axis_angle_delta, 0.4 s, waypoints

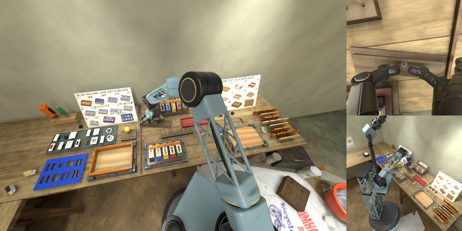R 380 711 30, 0 0 -100, -57 82 0, 17, tips 0 -21 158, 30 124 157, 0 19 160, -30 125 157. Base. Head 35 52. Camera 1 253 863, 50 35 -79, 58 -82 0

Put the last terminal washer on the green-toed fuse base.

position: 0.0 0.0 -2.0; rotation: 0.96 -0.25 -0.14 0.1; gripper: 1.8; thumb: 0.0 0.0 0.0; index: 0.0 0.0 0.0; middle: 0.0 0.0 0.0; ring: 0.0 0.0 0.0
base: 0.0 0.0 0.0
head: -0.2 0.0
